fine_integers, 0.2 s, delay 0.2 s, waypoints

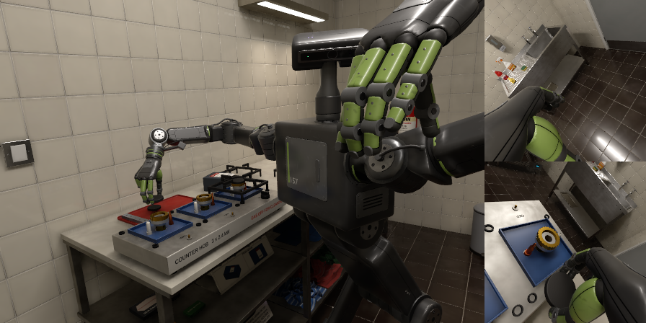R 392 -479 1005, 0 -1 -100, 65 76 -1, 52, tips 15 12 124, 24 79 126, 6 79 125, -10 43 56, -22 42 51. L 326 426 1302, 0 0 -100, -100 0 0, 96, tips 15 12 123, 21 -106 124, 4 -106 125, -13 -107 122, -28 -104 102. Base. Camera 598 635 1350, -44 -87 -21, -88 46 -6
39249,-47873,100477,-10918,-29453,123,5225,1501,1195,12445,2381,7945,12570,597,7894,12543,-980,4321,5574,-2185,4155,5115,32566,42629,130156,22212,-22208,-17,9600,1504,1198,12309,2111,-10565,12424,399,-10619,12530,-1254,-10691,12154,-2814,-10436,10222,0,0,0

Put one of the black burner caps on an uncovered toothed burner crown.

40793,-38626,101771,-6786,-30635,49,3779,1622,3295,12141,2263,6801,12440,597,6848,12320,-990,4345,5550,-2111,4078,5108,32544,42648,130152,22207,-22201,9,9600,1501,1196,12309,2111,-10564,12424,399,-10617,12530,-1255,-10692,12154,-2815,-10436,10223,8,-21,-1
